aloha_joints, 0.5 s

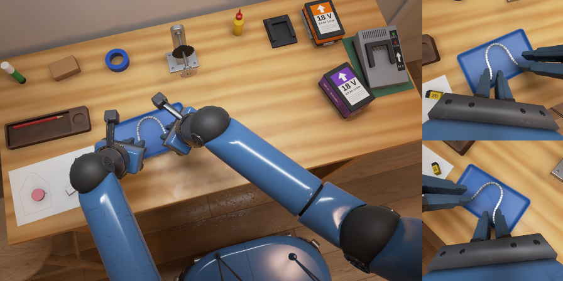R joints -36 21 65 8 -57 164, 535 152 55, 32 38 -87, 76 -65 0, 15. L joints 12 0 92 20 -70 136, 527 235 54, 44 -24 -87, -48 -88 0, 16. Torso joints 772. Camera 258 114 851, 28 -7 -96, -25 -97 -1
[0.207, 0.003, 1.603, 0.355, -1.214, 2.381, 0.17, -0.636, 0.359, 1.136, 0.138, -0.990, 2.864, 0.16, 0.772]

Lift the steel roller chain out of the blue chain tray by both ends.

[0.207, 0.008, 1.503, 0.369, -1.125, 2.345, 0.17, -0.643, 0.391, 0.987, 0.132, -0.871, 2.880, 0.16, 0.772]
